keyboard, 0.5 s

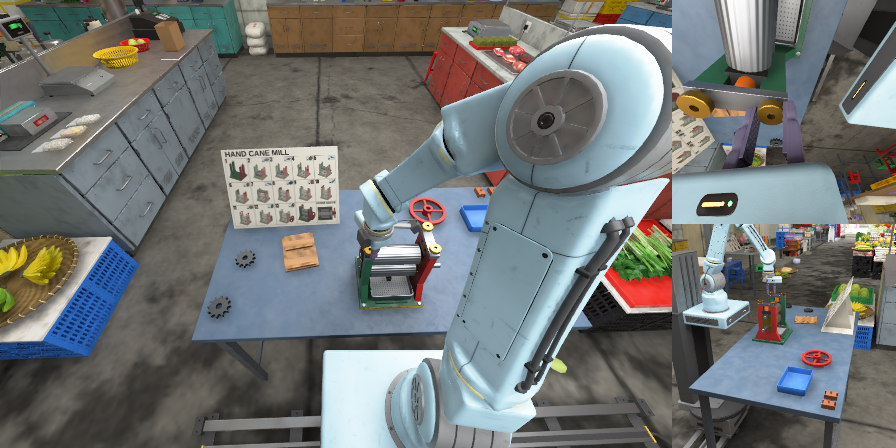R 93 530 360, 0 100 0, 38 0 -92, 27. Base. Head 0 49. Camera 779, 0 76 65, 100 0 0

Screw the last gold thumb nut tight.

> a13 w2 i1 e57 x9
